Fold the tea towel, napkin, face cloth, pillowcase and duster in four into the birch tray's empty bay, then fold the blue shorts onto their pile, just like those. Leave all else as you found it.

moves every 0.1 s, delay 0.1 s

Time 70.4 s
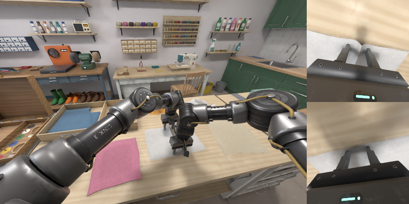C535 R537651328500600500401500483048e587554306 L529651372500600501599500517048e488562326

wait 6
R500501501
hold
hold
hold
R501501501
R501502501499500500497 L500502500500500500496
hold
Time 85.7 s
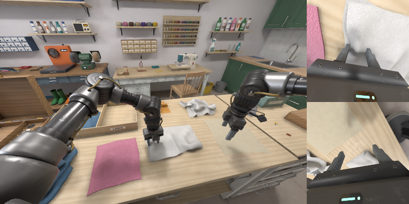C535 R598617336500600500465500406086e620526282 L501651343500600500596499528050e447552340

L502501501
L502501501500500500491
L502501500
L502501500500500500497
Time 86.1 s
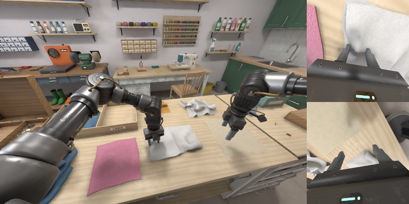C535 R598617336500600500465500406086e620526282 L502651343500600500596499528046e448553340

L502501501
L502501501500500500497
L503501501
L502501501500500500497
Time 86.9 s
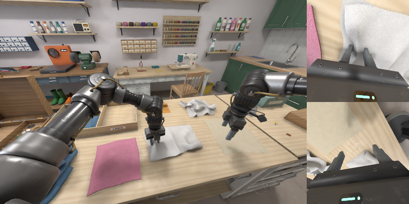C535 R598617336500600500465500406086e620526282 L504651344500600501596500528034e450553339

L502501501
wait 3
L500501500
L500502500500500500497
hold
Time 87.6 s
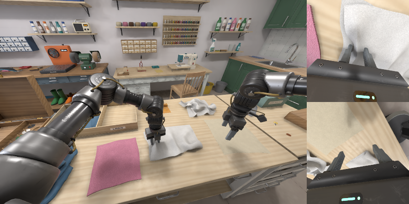C535 R598617336500600500465500406086e620526282 L504651344500600501596500528034e450553339

L501502500500500500504
L502502500
L502502500500500500506
L502502501
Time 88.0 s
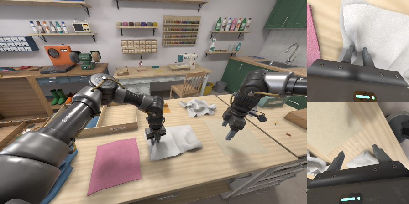C535 R598617336500600500465500406086e620526282 L505651344500600501596499528025e451553339

L502502501499500500497
hold
L502502500500500500496
hold
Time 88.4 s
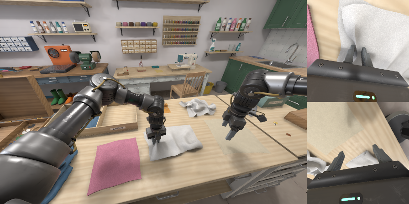C535 R598617336500600500465500406086e620526282 L505651345500600500596500528018e452553339

L501501500500500500497
L502502501
L502502501500500500497
hold
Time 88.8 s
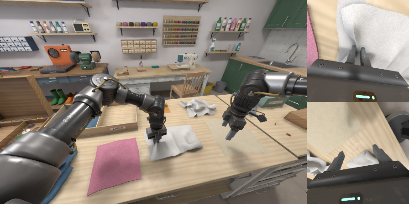C535 R598617336500600500465500406086e620526282 L506651345500600500596499528015e452553339

L501502500500500500497
L502502500
L502501500500500501497
L502502501
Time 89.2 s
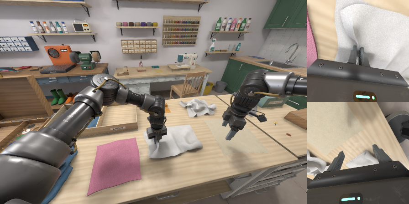C535 R598617336500600500465500406086e620526282 L506651345501600501596499528009e452553339

L502502501500500500500
L502502501
L502502501
hold
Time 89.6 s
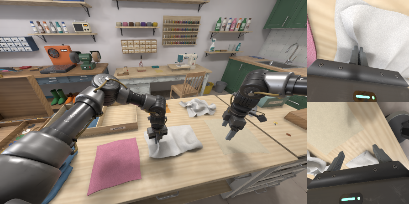C535 R598617336500600500465500406086e620526282 L507651345500600501596500528004e453553339

L502502500
L502502500
hold
hold
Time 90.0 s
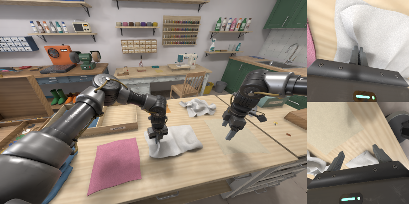C535 R598617336500600500465500406086e620526282 L508651345500600501596500528004e454553339

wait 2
L501497500
L501493500
L500490500500500500495
L499489500
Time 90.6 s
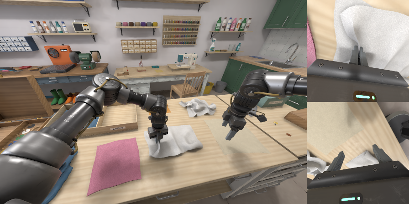C535 R598617336500600500465500406086e620526282 L508650345500600501596500528003e454552339

L499488500
L500488500
L500489500e501488498
L500490500e501489498
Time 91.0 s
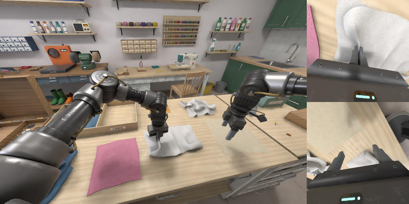C535 R598617336500600500465500406086e620526282 L508645345500600501596500528003e453548338

L500493500
hold
hold
hold
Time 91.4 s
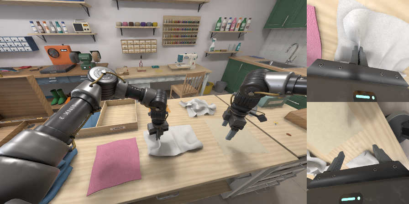C535 R598616336500600500465500406086e620526282 L508643345500600501596500528003e453546338

L500500500
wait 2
L499504500
L499508500
L498511499
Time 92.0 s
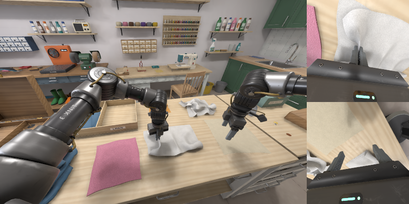C535 R598616336500600500465500406086e620526282 L508644345500600501596500528003e453546338

L499510499
L499510499
L499510500
L498510499
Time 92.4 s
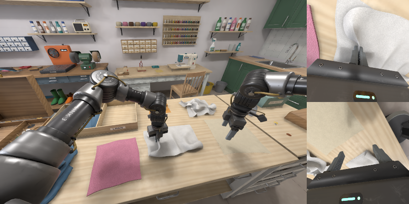C535 R598616336500600500465500406086e620526282 L507648345500600501596500528003e453550339

L498509499500500500510
L497506499500500500506
L497503499500500500510
L496500499
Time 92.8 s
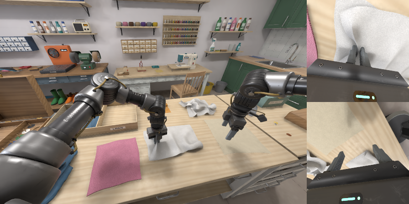C535 R598617336500600500465500406086e620526282 L506651345500600501596500528013e453552339

L496500499500500500515
L496500499
L496500499500500500507
L496500499
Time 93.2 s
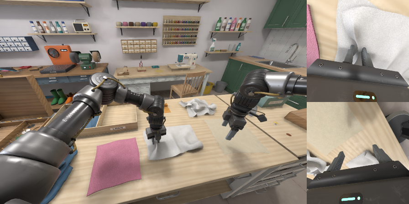C535 R598616336500600500465500406086e620526282 L505651344500600501596500528029e451552339

L496500499500500500508
L496500498
L496500498500500500507
L496500499
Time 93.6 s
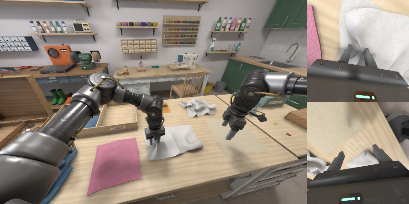C535 R598616336500600500465500406086e620526282 L503651344500600501596500528044e450552339

L496500499500500500508
L496500499
L496500499500500500507
L496500499
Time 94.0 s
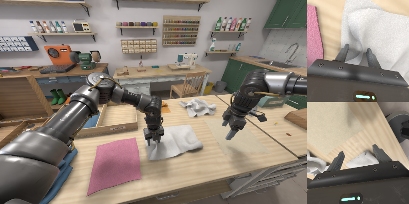C535 R598616336500600500465500406086e620526282 L502651343500600501596500528059e448552339

L496500499500500500508
L496500498
L496500498500500500507
L496500499
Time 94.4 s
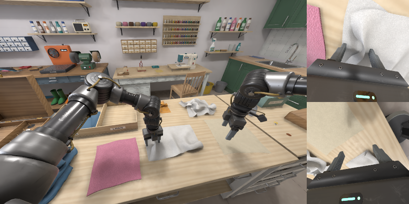C535 R598616336500600500465500406086e620526282 L500651343500600501596500528074e447552340

L496498499
L496492499
L496484499
L496479499
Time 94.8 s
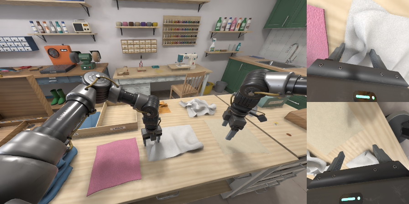C535 R598617336500600500465500406086e620526282 L498649342500600501596500528075e445551340

L496479499
L496479499
L495481499
L497487499
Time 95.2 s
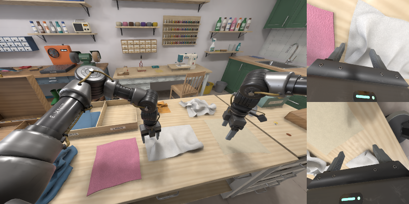C535 R598616336500600500465500406086e620526282 L497641342500600501596499528075e442545339

hold
L500499500
hold
hold
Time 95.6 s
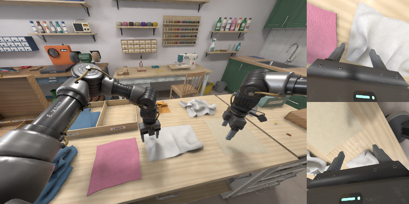C535 R598616336500600500465500406086e620526282 L496638342500600501596499528075e441543339

R495504500500497500497 L501499497500493500500
R490508500500494500494 L502498493500486500497e502499500
R487510500500492500500 L502497491500482500500e502499500
R487510500500491500500 L502497491500482500497e502499500
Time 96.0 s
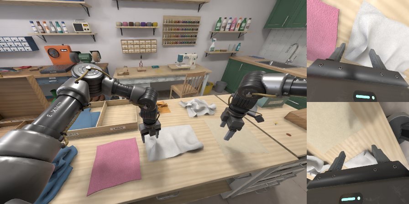C535 R596619336500600500470500405080e619527283 L497638341500600501592499540072e441543339

R487510499500491500500 L502498491500482500500e501500500
R487510499500492500495e498510506 L503498491500482500500
R487510499500492500500e499512506 L502497492500482500500
R487511500500492500500e497509506 L502497492499482500497
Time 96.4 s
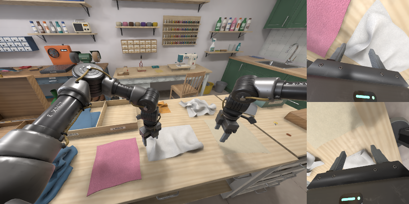C535 R591623336500600500481500402075e618529285 L498637337500600501579499561069e442543339

R488510500501491500500 L502497492499482500500
R487510500500491500495 L502497491500482500500
R487510499500492500500 L502497491500482500500e506494498
R487510499500492500500 L502498491500482500500e507489497
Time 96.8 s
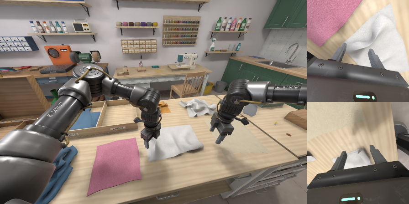C535 R586627336500600500493500400070e616532288 L499636334500600500561500579066e443543339

R487510499500493500500 L503500491500481500500e507493498
R486511499500494500496 L503503490500481500496e505501500
R486512499500495500500 L503505489500480500500
R486511499500495500500 L502505489500480500500
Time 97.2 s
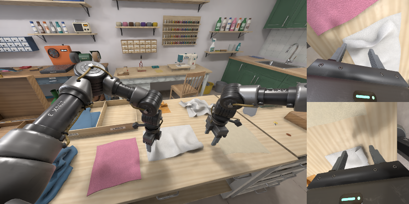C535 R580631336500600500503500400066e613534291 L499636330500600501539500592066e445541338

R486510499500495500500 L503505489500480500500
R486511498500495500496 L503505489500480500500
R486511498500495500500 L503505489500480500500
R486511498500495500500 L502505489500480500497
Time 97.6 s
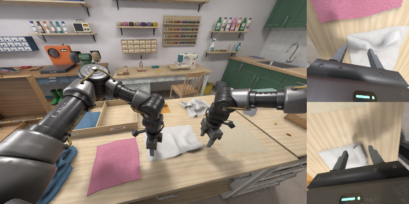C535 R575636336500600500510500400062e610537293 L501638326500600501512499599062e447544338

R486511499500495500500 L502505489499480500500
R487510499500495500500 L502504490500482500500
R491507499 L502503493500488500500
R497503499501499501497
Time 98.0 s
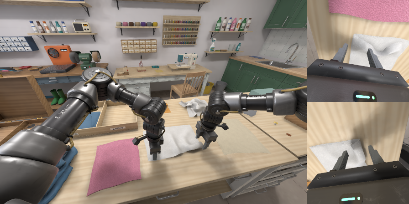C535 R570640335500600500516500401062e607540296 L501640322500600500486500599059e449547339

R500500499501500501497
R501499500500500500500
hold
R500500500
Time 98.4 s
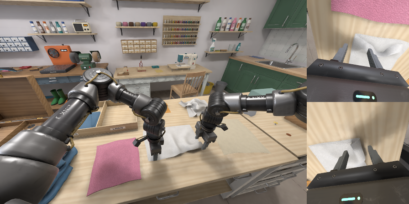C535 R569640335500600500517500401059e606540296 L502640321499600500484500599059e449547339

hold
hold
hold
hold
R500502497500500500497 L502505499500500500494
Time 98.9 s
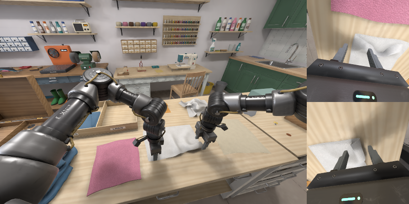C535 R569640335500600500517500401059e606540296 L502640321500600500484500599059e449547339

R499504493500500500493 L503511498500500500487
R500505491 L505515497e509508500
R500505491 L505514497
R500507494 L503511498
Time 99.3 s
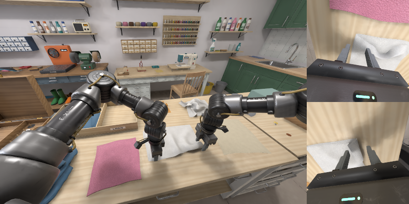C535 R569642332500600500517500401052e608541296 L503645320499600500484500599046e452550339

R499510497 L501509499
R500511500 L500507500
R500511500 L500506500
R500511500 L500506500
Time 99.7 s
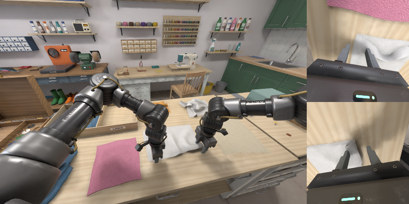C535 R569646332500600500517500401052e608543296 L504648320499600500484500599046e453552339

R500511500 L500506500
R500511500 L500506500
R499510500e498504502 L500505500
R499507500 L500504500
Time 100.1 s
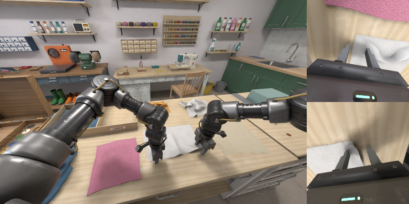C535 R569650332500600500517500401052e608547297 L504651320499600500484500599046e453554339

R500502500500500500496 L500502500500500500497
R501501501 L500501500
R501501502500500500492 L500501501
R500501503 L500501502500499500496
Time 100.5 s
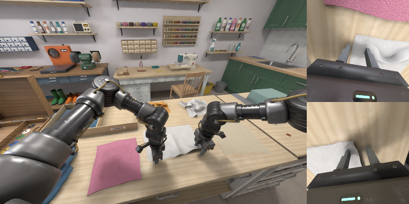C535 R569651332500600500517500401044e607547298 L504651321499600501484499599044e453555339

R500501502500500500496 L499501503500499500493
R500501503
R500501503500500500496 L499501502499500500497
R499501503 L500501503
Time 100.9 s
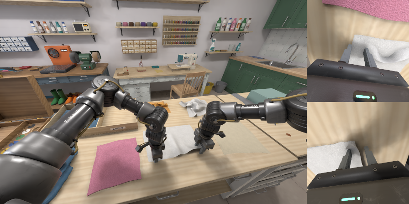C535 R569651333500600501517501401036e607547298 L503651322499600501483499599033e453555339

R499501503499500500496 L500501503500500500496
R499501503 L500501503
R500501503500500500497 L499501502500500500496
R500501502 L499501503
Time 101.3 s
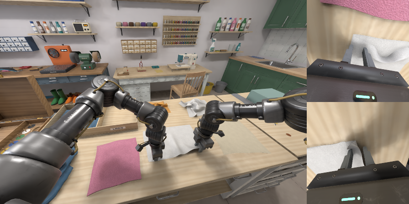C535 R569651334500600500517500401028e606548298 L503651323499600501483499599025e453555339

R499501502
R499501502
L500501501
hold
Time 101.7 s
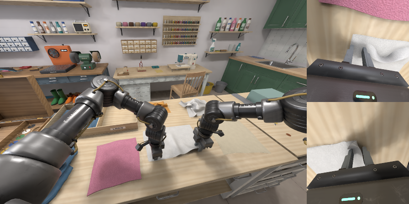C535 R569651335500600501517501401028e605548299 L503651323499600501483499599025e452555339

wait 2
R500501501500500500496
R500501502500500500493
R499501502
R499501502499500500495
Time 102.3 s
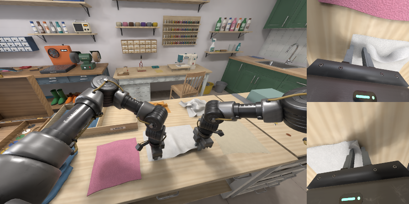C535 R569651335500600501517501401021e605548299 L503651323499600500483499599025e452555339

hold
R500501502500500500497
R500501502
R500501502500500500497
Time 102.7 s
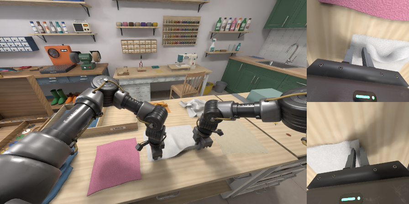C535 R568651336500600500517500401014e605548299 L503651323499600501483499599025e452555339

R500501503
R500501503500500501497
hold
R500501502500500500497
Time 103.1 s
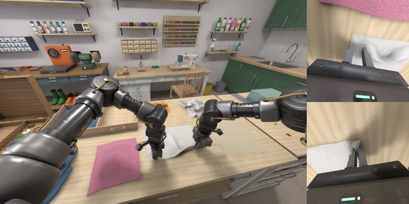C535 R568651337500600500517500401008e604548299 L503651323499600501483499599025e452555339

R499501502
R499501503
hold
R500501502
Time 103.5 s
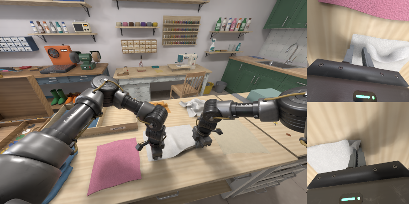C535 R568651337500600500517500401003e604548300 L503651323499600501483499599025e452555339

hold
hold
hold
R500501501
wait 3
R498500493500503500500 L498501503500504500500
R497499486500506500500 L495501506500507500500
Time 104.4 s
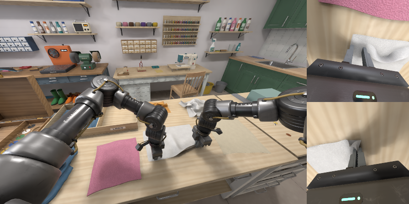C535 R568651338500600500517500401003e604548300 L503651323499600501483499599025e452555339

R497498481500508500500 L494501508500509500500
R497497481500509500500 L494501508499510500500
R496497481500508500500 L494501508499510500500
R496498481500508500500 L494501509500510500500
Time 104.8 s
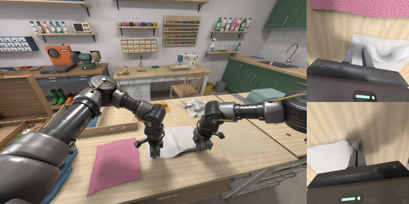C535 R567650331500600501507501400003e607548298 L502651325499600500494500600025e450555340

R497498481500508500500e506496496 L494501509500509500500
R497498481499508500500 L494501508500509500500
R496498484499508500500 L495501509500509500500
R495499487500508500500 L497501510500510500500
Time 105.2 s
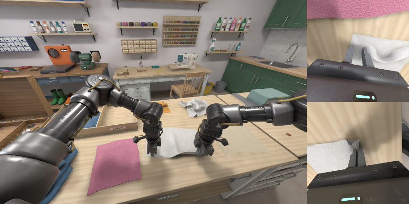C535 R565649324500600501496501400003e609546297 L499651328500600500507500600025e447554340

R494500488500508501500 L499501510500510500500
R494500488500508501500 L499501510500510500500
R495500488499508500500 L499501510500509500500
R495500488499508500500 L499501510500509500500
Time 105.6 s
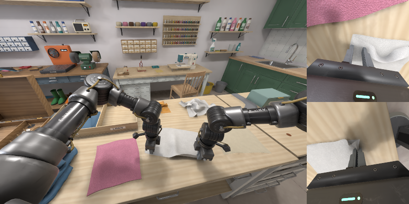C535 R563649319500600501485501401003e610547296 L499651332500600500521500598025e446553340

R494500488500508500500 L499501510500509500500
R495500489500507500500 L499501509500509500500e499496500
R496500493500505500500 L499501507500506500500e499496500
hold
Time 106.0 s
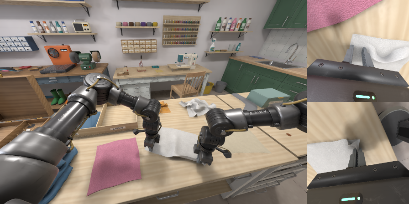C535 R561649314500600500474500403003e610548296 L499651336500600500533500595025e446552340

R500501500
hold
hold
R500500500
